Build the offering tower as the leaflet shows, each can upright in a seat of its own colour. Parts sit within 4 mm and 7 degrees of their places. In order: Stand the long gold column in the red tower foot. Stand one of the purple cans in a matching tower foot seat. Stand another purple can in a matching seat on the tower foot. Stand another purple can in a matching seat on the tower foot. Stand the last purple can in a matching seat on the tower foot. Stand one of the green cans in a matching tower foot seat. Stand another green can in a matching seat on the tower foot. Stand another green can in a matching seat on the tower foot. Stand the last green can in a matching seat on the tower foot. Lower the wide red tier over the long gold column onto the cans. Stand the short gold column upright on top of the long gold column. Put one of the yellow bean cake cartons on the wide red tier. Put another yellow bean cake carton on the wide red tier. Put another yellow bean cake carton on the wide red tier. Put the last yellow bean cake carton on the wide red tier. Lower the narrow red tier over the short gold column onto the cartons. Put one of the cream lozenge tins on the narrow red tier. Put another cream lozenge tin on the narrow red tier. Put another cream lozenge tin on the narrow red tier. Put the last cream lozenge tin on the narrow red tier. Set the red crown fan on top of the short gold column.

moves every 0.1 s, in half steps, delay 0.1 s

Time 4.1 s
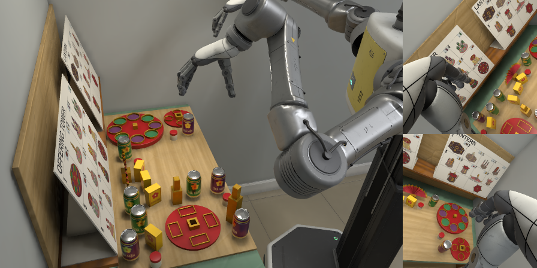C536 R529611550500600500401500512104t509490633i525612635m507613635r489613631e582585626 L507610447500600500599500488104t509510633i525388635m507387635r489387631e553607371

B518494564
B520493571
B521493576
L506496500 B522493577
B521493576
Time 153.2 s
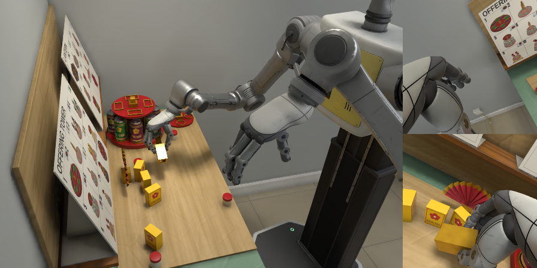C536 R466707513505598483404501473029t515528634i526572635m507573635r489546561e558686576 L529610378500600500590500543104t509510633i525388635m507387635r489387631e609607340

R461446567538500511500t502520494
R463448567538500509500t502519495
R463448567538500509500t502519495
R463450565538500509500t502519495
R463450567538502511500t502519495
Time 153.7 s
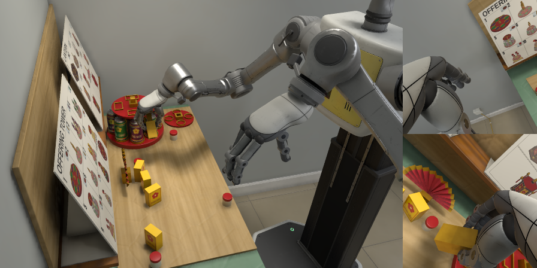C536 R456693531496598518404501474029t515528634i526572635m507573635r489546560e545676583 L529610378500600500590500543104t509510633i525388635m507387635r489387631e609607340

R463450567540502511500t502519495
R463450567540500511500t502519495
R463450565538500511500t502519495
R463454567536500509500t502519495
R463458567538500509500t502519495
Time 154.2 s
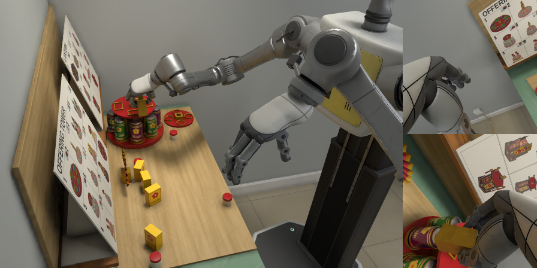C536 R445680550488585551403501475029t515528634i526572635m507573635r489546560e535664590 L529610378500600500590500543104t509510633i525388635m507387635r489387631e609607340

R465462565538500511500t502519495
R465468563536500511500t502519495
R469474559532500511500t502519495
R475488548526500509500t502519495
R483502536520500506500t502519495
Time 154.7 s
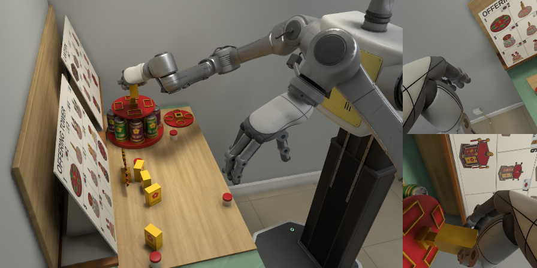C536 R435672568481564575403500475029t515528634i526572635m507573635r489546560e531655595 L529610379500600500590500543104t509510633i525388635m507387635r489387631e609607340

R490516520512500504500t502519495
R496522508t502519495e502502500
R502518502502500502500t502519495
Rt502519495
Rt502519495
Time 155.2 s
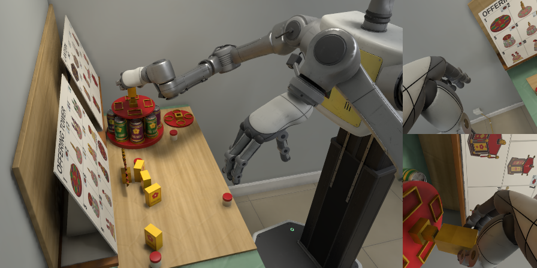C536 R433675572480557580403500476029t515528634i526572635m507573635r489546560e531654597 L529610379500600500590500543104t509510633i525388635m507387635r489387631e609607340

Rt502519495
Rt502519495
Rt502519495
Rt502519495
Rt502519495
R504496498t502519495
Rt502519495
Rt502519495
Rt502519495
R502498500t502519495
R504500500498500500500t502519495
R504502500498498502500t502519495
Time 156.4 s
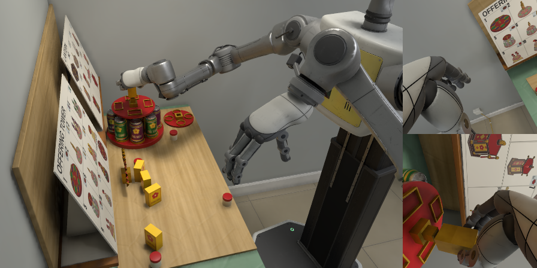C536 R433676572480557579403500476029t515528634i526572635m507573635r489546560e532654597 L529610379500600500590500543104t509510633i525388635m507387635r489387631e609607340

R504504500498498502500
R504506502498500502500
R504508502
R502508500
R502508498
